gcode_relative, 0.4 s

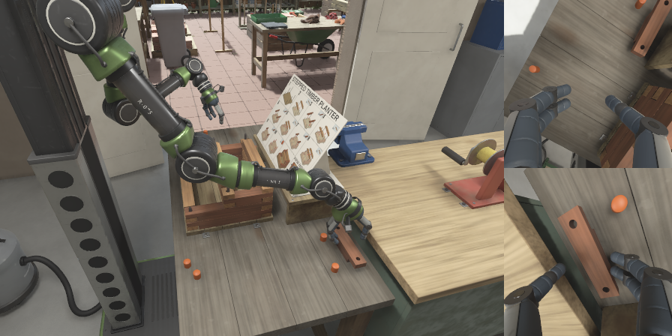R 696 -361 886, 21 -8 -97, -91 35 -23, 65, tips 0 -42 146, 12 41 147, -12 41 147. L 394 339 991, 22 11 -97, 45 -89 0, 50, tips 0 34 145, 12 -33 146, -12 -33 146. Base. Camera 230 -921 1626, 21 78 -59, 97 -25 1

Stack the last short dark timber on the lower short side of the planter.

T1 G91 G1 X0.4 Y0.9 Z-29.6 A0.0 B0.0 C0.0 S51.3
T1 M100 (thumb) 0.0 5.8 -0.5
T1 M100 (index) 0.0 -5.4 0.0
T1 M100 (middle) 0.0 -5.4 0.0
